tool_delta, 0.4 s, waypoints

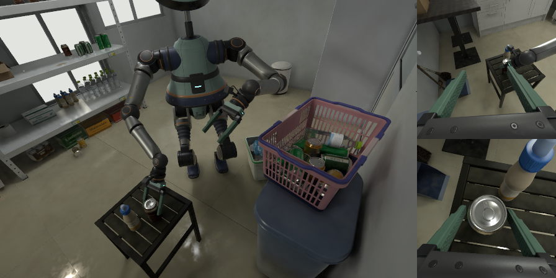R -334 789 495, -28 82 -50, -87 0 49, 80. L -25 448 574, -69 50 -53, -61 0 79, 80. Camera 1297, -6 63 77, 100 9 0

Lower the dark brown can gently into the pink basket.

R500500500500500500483 L500500500
